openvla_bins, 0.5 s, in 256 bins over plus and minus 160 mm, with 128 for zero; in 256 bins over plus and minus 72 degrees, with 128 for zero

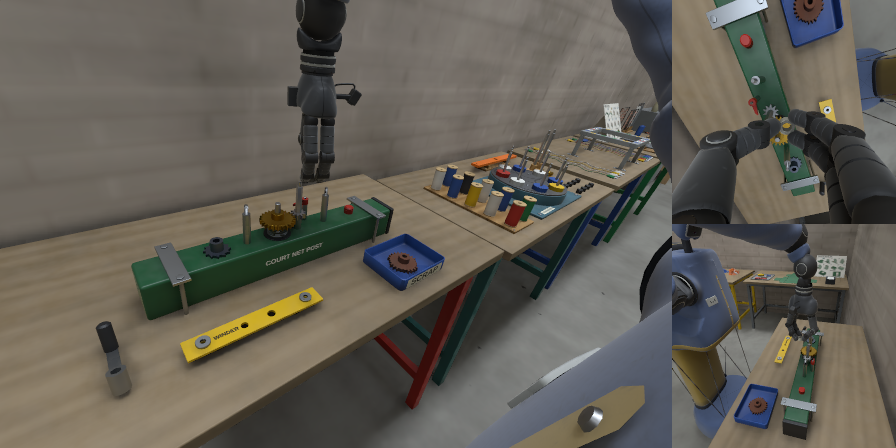R -50 -108 637, -10 85 51, 28 52 -81, 8, tips 0 -16 176, 15 15 178, -15 16 177. Camera 472, 11 -85 -51

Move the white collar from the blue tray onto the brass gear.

81 150 136 132 99 110 0 128 128 128 128 128 128 128 128 128
